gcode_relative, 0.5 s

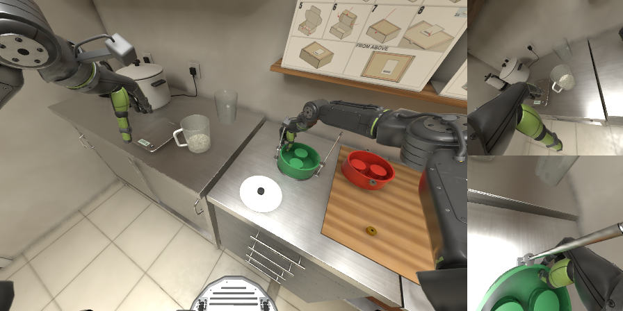R 632 -231 46, -21 -7 -98, 89 39 -22, 0, tips 15 36 124, 16 55 126, 7 45 63, -10 43 56, -22 42 51. L 433 230 316, 0 0 -100, -100 0 0, 96, tips 15 12 123, 21 -106 124, 4 -106 125, -13 -107 122, -28 -104 102. Base. Head 0 46. Camera 104 1 541, 69 0 -72, 0 -100 0

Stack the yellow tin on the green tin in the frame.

T1 G91 G1 X0.0 Y0.0 Z0.0 A0.0 B0.0 C0.0 S14.2
T1 M100 (thumb) 0.0 -8.0 -0.2
T1 M100 (index) -0.7 10.5 -0.7
T1 M100 (middle) 0.1 -2.1 7.5
T1 M100 (ring) 0.5 -1.5 5.7
T1 M100 (little) 0.2 -2.6 5.6
